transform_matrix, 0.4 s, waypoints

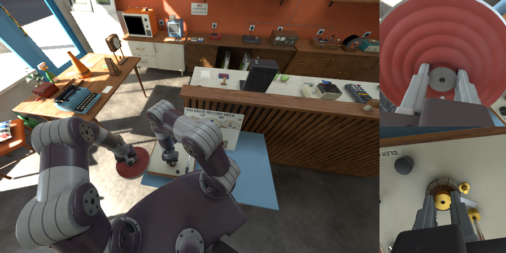R 328 -86 100, -1 -1 -100, 56 83 -1, 22. L 419 125 192, 0 0 -100, 0 -100 0, 38. Base. Camera 7 -36 925, 51 -29 -81, -49 -87 0
right matrix: -0.830 0.557 -0.006 0.328 0.557 0.830 -0.006 -0.086 0.002 -0.008 -1.000 0.100; gripper: 0.022
left matrix: 1.000 -0.001 0.005 0.419 -0.001 -1.000 0.002 0.125 0.005 -0.002 -1.000 0.192; gripper: 0.038
base: 0.000 0.000 0.000

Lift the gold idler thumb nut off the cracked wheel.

right matrix: -0.987 0.158 -0.003 0.328 0.158 0.987 -0.004 -0.084 0.002 -0.005 -1.000 0.103; gripper: 0.016
left matrix: 1.000 -0.001 -0.005 0.419 -0.001 -1.000 -0.006 0.125 -0.005 0.006 -1.000 0.194; gripper: 0.027
